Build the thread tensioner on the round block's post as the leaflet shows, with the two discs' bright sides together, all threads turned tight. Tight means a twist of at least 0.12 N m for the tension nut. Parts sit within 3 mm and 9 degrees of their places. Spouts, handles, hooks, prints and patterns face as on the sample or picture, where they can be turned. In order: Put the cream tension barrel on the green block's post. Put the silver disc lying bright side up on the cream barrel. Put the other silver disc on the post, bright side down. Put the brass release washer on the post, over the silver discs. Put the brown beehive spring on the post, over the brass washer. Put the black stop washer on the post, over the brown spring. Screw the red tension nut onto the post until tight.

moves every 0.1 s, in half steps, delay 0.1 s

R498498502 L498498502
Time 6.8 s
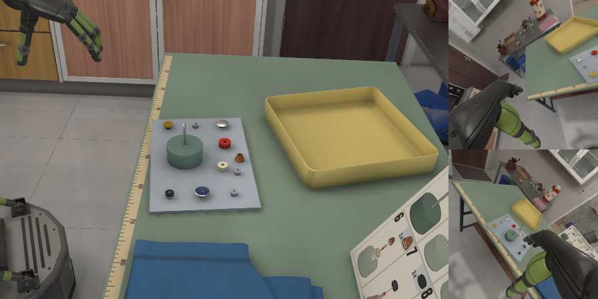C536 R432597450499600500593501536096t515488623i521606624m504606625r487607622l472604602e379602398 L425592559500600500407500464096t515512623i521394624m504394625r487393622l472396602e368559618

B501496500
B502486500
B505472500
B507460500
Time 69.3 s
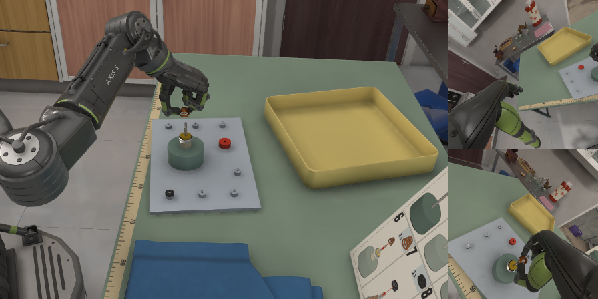C536 R484639471500600500593500536009t518527608i519557609m506545563r490542556l478542551e434613394 L440589537500600500407500465096t515512623i521394624m504394625r487393622l472396602e381560593

R502506500
R502502500
R500502500
hold
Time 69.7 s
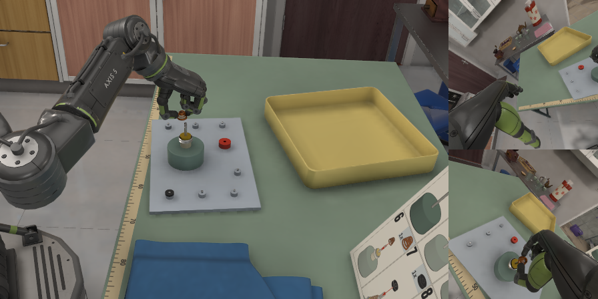C536 R485640471500600500593500536009t518527608i519557609m506545563r490542556l478542551e434614394 L440589537500600500407500465096t515512623i521394624m504394625r487393622l472396602e382560593

hold
R498498500
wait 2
R500502500
R504504498
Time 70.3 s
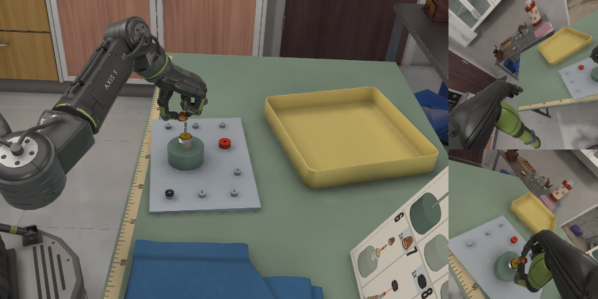C536 R485641470500600500593500536009t518527608i519557609m506545563r490542556l478542551e434614394 L440589537500600500407500465096t515512623i521394624m504394625r487393622l472396602e381560593

R504506498
R502504500
R500502500
R500502500
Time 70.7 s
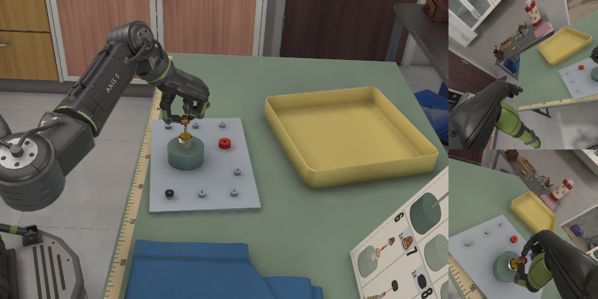C536 R486642470500600500593500536009t518527608i519557609m506545563r490542556l478542551e434615393 L440589537500600500407500465096t515512623i521394624m504394625r487393622l472396602e381560593

R500504500
R498504500
hold
hold
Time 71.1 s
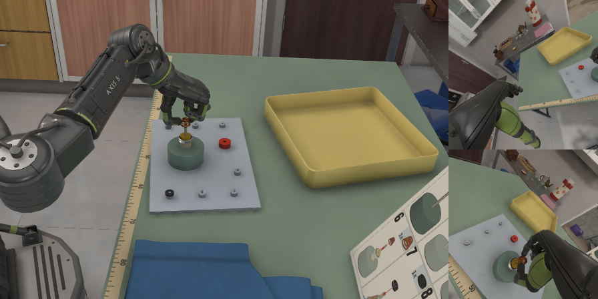C536 R486643470500600500593500536009t518527608i519557609m506545563r490542556l478542551e433615393 L440589537500600500407500465096t515512623i521394624m504394625r487393622l472396602e381560593

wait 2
R496506502
R496514502
R498522502
R498526500
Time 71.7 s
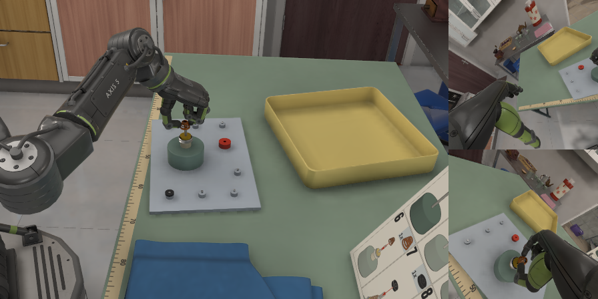C536 R486647470500600500593500536009t518527608i519557609m506545563r490542556l478542551e433616393 L440589537500600500407500465096t515512623i521394624m504394625r487393622l472396602e381560593

R496520500
R496512500
R498504502
hold
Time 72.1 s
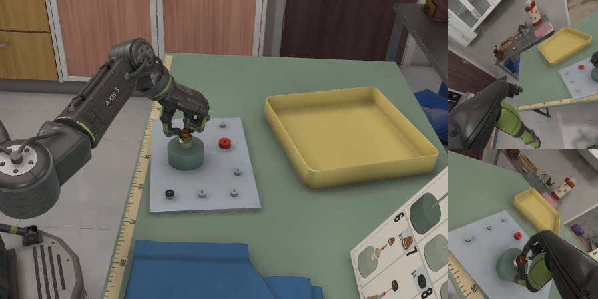C536 R486650470500600500593500536009t518528607i519557609m506545563r490542556l478542551e432617392 L440589537500600500407500465096t515512623i521394624m504394625r487393622l472396602e381560593

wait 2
Rt500502498i500496498
Rt500501500i500499500
Rt500498500i500502500
Rt499495501i500504500
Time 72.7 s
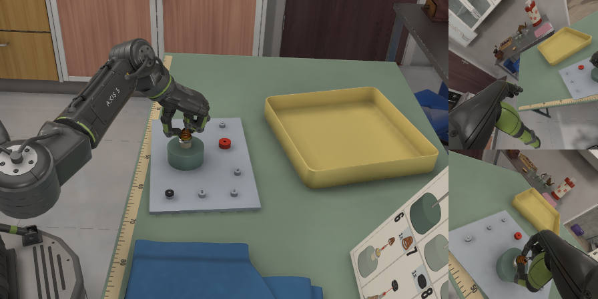C536 R486650470500600500593500536009t518528607i519558609m506545563r490542556l478542551e432617393 L440589537500600500407500465096t515512623i521394624m504394625r487393622l472396602e381560593

Rt499490500i499516499m500499503r500499502l500499501
Rt499491500i498515499m500499507r500498506l501497503
Rt500499499i499507499m500498507r500499505l500499504
R496490500t500506499i499499499m500498505r500499503l500499503
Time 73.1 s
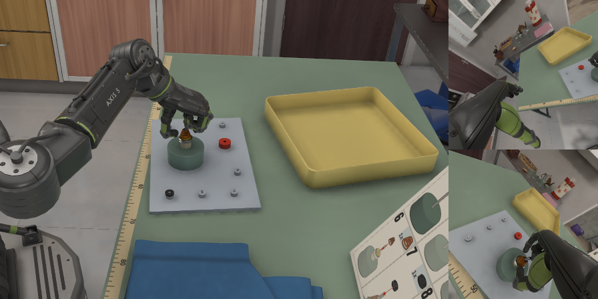C536 R486650470500600500593500536025t517518608i518572608m506544567r490541559l478540553e432617393 L440589537500600500407500465096t515512623i521394624m504394625r487393622l472396602e381560593

R496478502m500499505r500500502l500499506
R496464496m500500504r500500502e502482496
R496454486m500501504r500500502
R489472458m500501502r500500502
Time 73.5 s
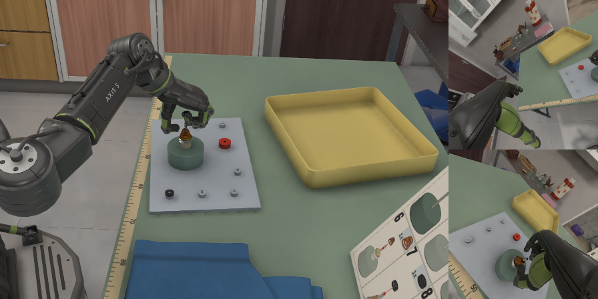C536 R486645469500600500593500536016t517525607i517569608m506543573r490541562l478539559e432614392 L440589537500600500407500465096t515512623i521394624m504394625r487393622l472396602e381560593

R483510430r500500502
R478536412r500500502
R476542408r500500502l501500500
R476542416
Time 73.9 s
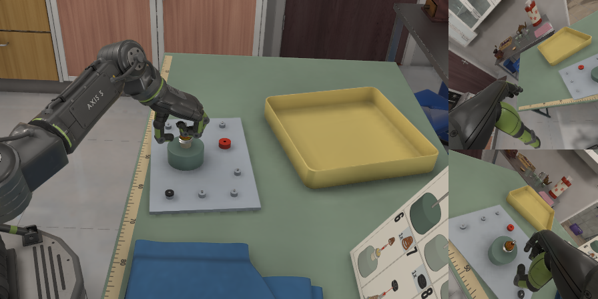C536 R482648454500600500593500536016t517525607i517569608m506543575r490541565l478539559e419609378 L440589536500600500407500465096t515512623i521394624m504394625r487393622l472396602e381560593

R479542428
R485538448
R491530472
R496518490
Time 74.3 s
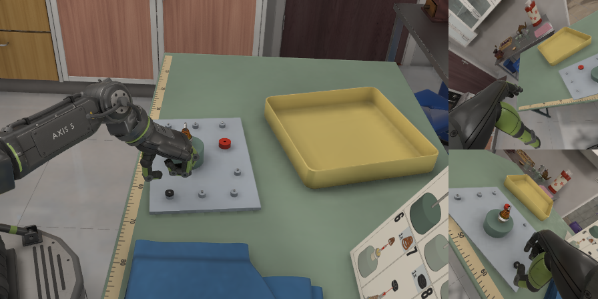C536 R479657440500600500593500536016t517525607i517569608m506543575r490541566l479539559e409604371 L440589537500600500407500465096t515512623i521394624m504394625r487393622l472396602e381560593

hold
hold
hold
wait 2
R498500502
